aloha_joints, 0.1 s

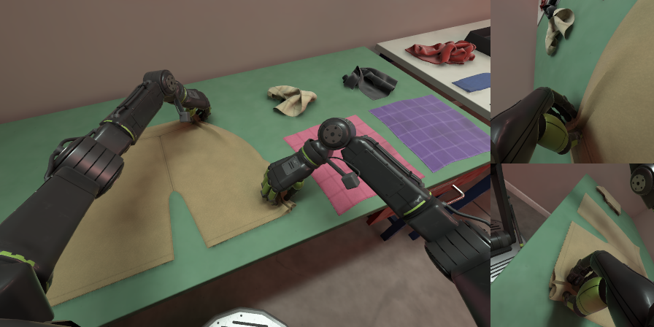R joints 48 25 -52 88 84 -86 -65, 429 -50 836, 1 1 -100, -39 92 1, 17, tips 16 32 123, 20 64 125, 4 65 124, -13 62 122, -28 64 109. L joints 64 19 -44 36 61 -54 -53, 713 243 837, 20 23 -95, -65 76 5, 21, tips 15 -29 123, 21 -65 125, 4 -66 125, -13 -62 122, -28 -63 109. Torso joints 412. Base. Head 6 51. Camera 100 9 1376, 63 7 -78, 11 -99 0
[1.121, 0.328, -0.767, 0.629, 1.061, -0.936, -0.928, 0.22, 0.015, -0.029, 0.123, 0.021, -0.065, 0.125, 0.004, -0.066, 0.125, -0.013, -0.062, 0.122, -0.028, -0.063, 0.109, 0.830, 0.437, -0.902, 1.543, 1.474, -1.499, -1.135, 0.18, 0.016, 0.032, 0.123, 0.020, 0.064, 0.125, 0.004, 0.065, 0.124, -0.013, 0.062, 0.122, -0.028, 0.064, 0.109, 0.412, 0.000, 0.000, 0.000, 0.109, 0.884]

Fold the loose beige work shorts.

[1.118, 0.332, -0.766, 0.635, 1.061, -0.938, -0.927, 0.20, 0.015, -0.030, 0.123, 0.021, -0.064, 0.125, 0.004, -0.065, 0.125, -0.013, -0.062, 0.122, -0.028, -0.062, 0.109, 0.830, 0.435, -0.903, 1.543, 1.473, -1.499, -1.134, 0.20, 0.016, 0.030, 0.124, 0.021, 0.064, 0.125, 0.004, 0.065, 0.125, -0.013, 0.059, 0.122, -0.027, 0.061, 0.109, 0.412, 0.000, 0.000, 0.000, 0.108, 0.886]
